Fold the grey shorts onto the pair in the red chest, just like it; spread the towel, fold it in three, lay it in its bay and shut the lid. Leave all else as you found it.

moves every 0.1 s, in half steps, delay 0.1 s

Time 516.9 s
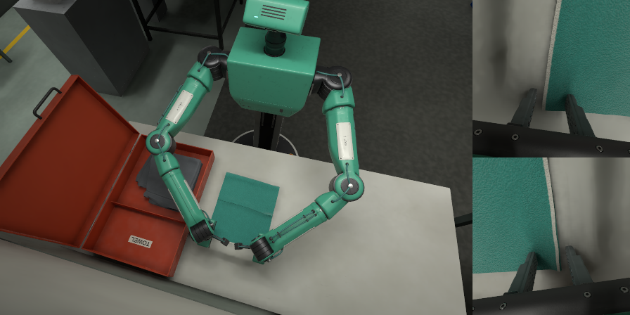C563 R466782295503599511475511404042e423701369 L522782280503599511525489596042e595705325

hold
hold
R502504506501500502490 L500506506500500500490
R502506506501500502490 L500506506500500500490
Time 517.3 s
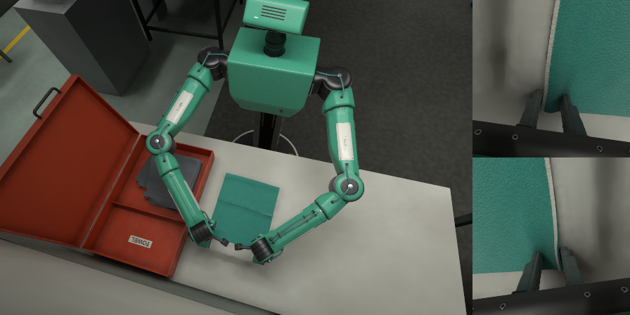C563 R465782295503599511475512404020e423701369 L522782279503599511525489596019e595705325

R501504504502500499496 L502504506502500499495
R501504504
R501504504500500500497
hold
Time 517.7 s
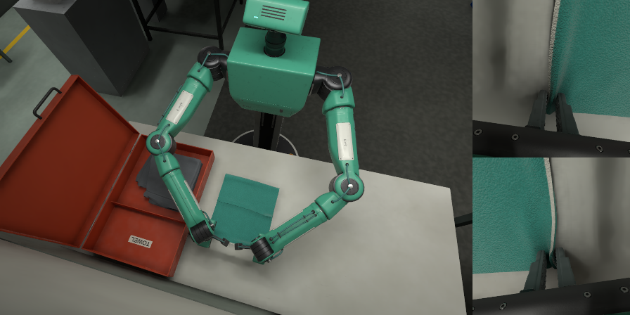C563 R466782295503599512475512404012e423701369 L522782280503599512525488596014e595705325

R501504502500500500494 L501504502500500500493
R501504502500500500494 L501504502500500500493
L501506502
hold
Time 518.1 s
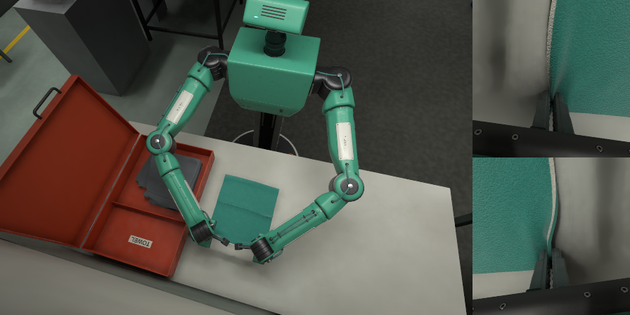C563 R466782295503599512475512404005e423701369 L522782280503599512525488596006e595705325

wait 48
R501498504 L501498504e500494500
R500490506498500501500 L502490506498502501500
R502480510496500501500 L504480509496502501500
R503468514494498502500 L504466516494500502500
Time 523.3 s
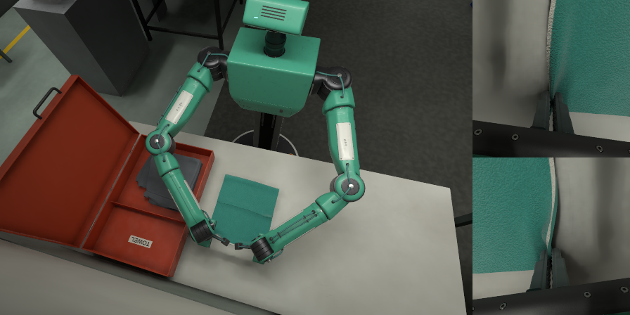C563 R466781296503599511475512404004e422701369 L522782280503599511525488596006e596704324

R505458519494500500500 L505458519493500503500
R507454523494500500500 L507456523493500503500
R508458525493500503500 L508458525493500503500
R509462529493500503500 L508462527492500501500
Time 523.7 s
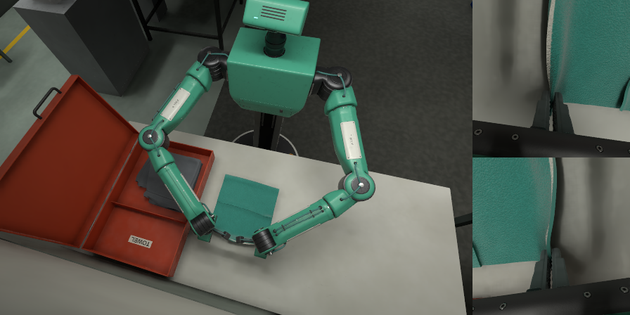C563 R467773299502600507475507403004e416696372 L523774284501600506526494596006e603700324

R508462531490500502500 L510464531492500501500e530478501
R509464535490500502500 L509462535491500504500e532474500
R511466539490500502500 L511464539491500504500
R512470541490500502500 L512468541491500504500
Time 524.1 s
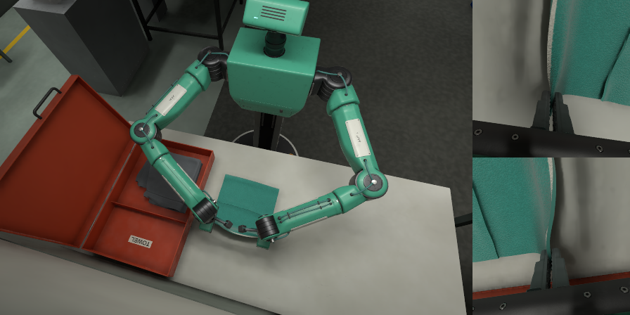C563 R469765306500600499475499403004e410691376 L525766290500600499526501597006e611694324

R512476541490500502500 L512476542490500502500
R512480542491500504500 L514482542490500502500
R513486544489500504500 L512486542489500504500
R513490544488500503500e484490515 L513488544489500504500
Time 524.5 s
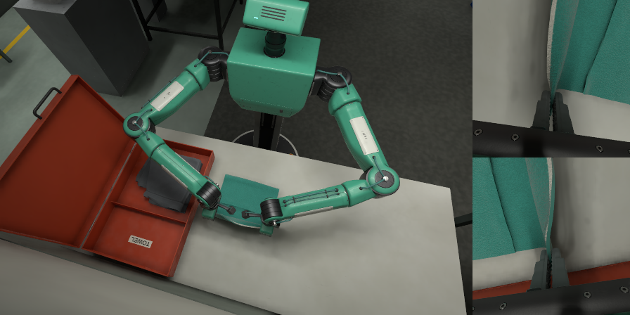C563 R471760316497599490475490404004e403688381 L528760300497599490525510596006e620691326

R512492547490500502500 L514492548488500503500
R513492549490500502500 L513492549488500503500
R514494548488500503500 L513494549491500504500
R514494546489500504500 L514496546491500504500
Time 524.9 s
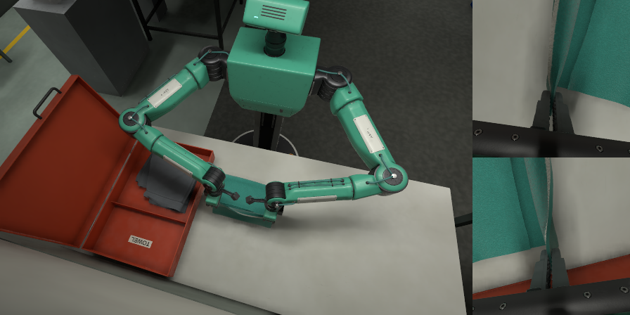C563 R474758324496598483475482405004e400686384 L530758309495598482525519595006e625691327

R514498546491500504500 L514500546490500502500
R512502547490500502500 L514502546490500502500
R512508547490500502500 L511506545491500504500e510504505
R514514546491500504500 L511512545491500504500
